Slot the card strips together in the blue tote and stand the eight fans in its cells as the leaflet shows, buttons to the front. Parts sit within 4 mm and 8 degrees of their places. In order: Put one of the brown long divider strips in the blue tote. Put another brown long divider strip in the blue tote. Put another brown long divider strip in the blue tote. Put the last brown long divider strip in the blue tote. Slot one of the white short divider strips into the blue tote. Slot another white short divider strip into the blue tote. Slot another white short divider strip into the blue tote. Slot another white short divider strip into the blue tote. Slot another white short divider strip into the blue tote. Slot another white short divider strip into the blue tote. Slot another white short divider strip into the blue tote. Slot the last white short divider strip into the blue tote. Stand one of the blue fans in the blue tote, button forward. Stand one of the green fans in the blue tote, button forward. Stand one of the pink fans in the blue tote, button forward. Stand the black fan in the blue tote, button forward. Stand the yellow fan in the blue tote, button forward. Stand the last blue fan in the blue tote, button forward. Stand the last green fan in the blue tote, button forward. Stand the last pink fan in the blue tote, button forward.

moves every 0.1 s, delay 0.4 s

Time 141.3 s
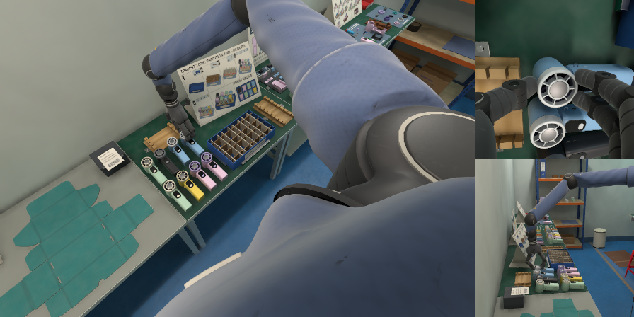C556 R435709426510599490571486430042t500468676i515533677m485533678e511559408

R532457501506501508500
R536463504508501511500e569472502
R538470505510501512500e573477498
R538475505511501513500e577489494
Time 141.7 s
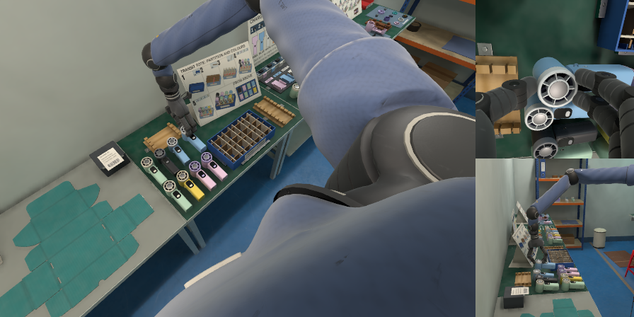C556 R440696425509599492571488430042t500468676i515533677m485533678e520550410

R537478506511501514500e582499489
R537484507511501514500e581506484
R537487508511501514500e581512479
R536488509512501514500e580514474
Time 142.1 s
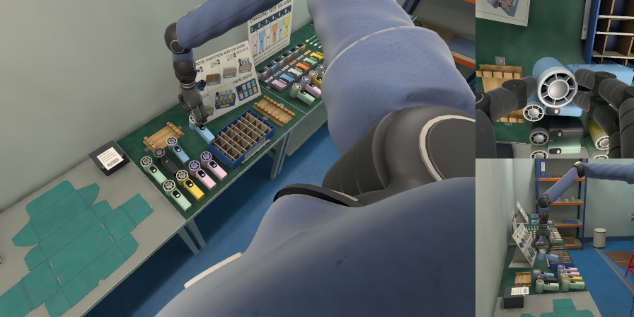C556 R453681428494600504570507429042t500468676i515532677m485533678e549537411

R537491508512501514500e578516469
R537493508512501515500
R538495509512501515500
R541497510513501516500
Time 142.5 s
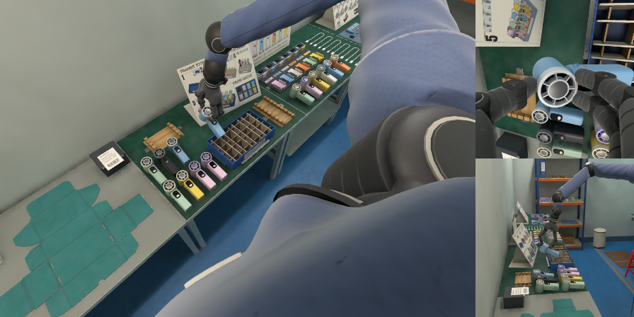C556 R467674432475595521565532431042t500469676i515533677m485533678e583538405

R543498512514501517500
R546500514515501518500
R549501515515501518500
R551504516515501518500
